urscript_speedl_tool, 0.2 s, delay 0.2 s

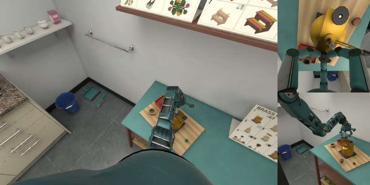R 249 750 442, -1 100 -1, -90 -1 -44, 21, tips 0 -18 135, 16 9 134, -17 10 135. Base. Camera 918, 0 78 62, 100 0 0

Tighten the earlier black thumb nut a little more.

speedl(in_tool([0.001, -0.002, -0.003, 0.01, -0.01, 1.30]), a=5)
rq_move(245)
set_thumb([0.000, 0.000, 0.000])
set_index([0.004, 0.002, 0.007])
set_middle([-0.008, 0.002, 0.010])
set_base([0.000, 0.000, 0.00])
